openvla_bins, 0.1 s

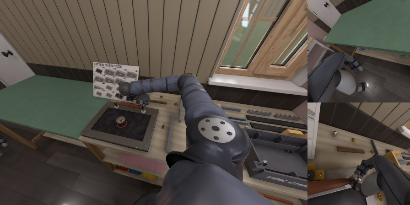R -77 18 725, -1 73 68, 76 -44 48, 17, tips 18 31 124, 23 64 125, 5 61 125, -10 43 56, -22 42 51. L -664 202 441, 0 74 67, 61 53 -59, 29, tips 15 -24 125, 24 -69 125, 6 -69 126, -10 -40 66, -21 -39 60. Base. Head -51 42. Camera 599, 0 -74 -67

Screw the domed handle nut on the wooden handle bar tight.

128 128 128 128 128 128 6 125 108 139 129 139 133 128 137 133 128 128 128 128 128 128 128 128 128 128 128 128 79 128 128 128 128 128 128 128 128 128 128 128 128 128 128 128 128 128 128 128 128
